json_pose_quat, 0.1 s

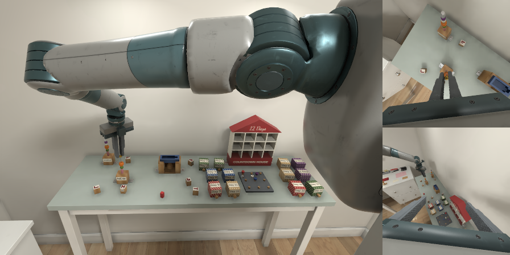R 541 -32 598, 23 72 -65, 91 -40 -13, 128. L 435 729 158, 7 10 -99, 81 -59 0, 13. Base. Camera -265 318 662, 90 11 -43, 13 -99 4
{"right": {"position": [0.541, -0.032, 0.598], "rotation": [0.275, -0.775, -0.475, -0.314], "gripper": 0.128}, "left": {"position": [0.435, 0.729, 0.158], "rotation": [0.027, -0.890, -0.452, -0.055], "gripper": 0.013}, "base": [0.000, 0.000, 0.000]}

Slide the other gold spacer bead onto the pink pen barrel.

{"right": {"rotation": [0.276, -0.775, -0.474, -0.314]}, "left": {"position": [0.435, 0.729, 0.151], "gripper": 0.010}}
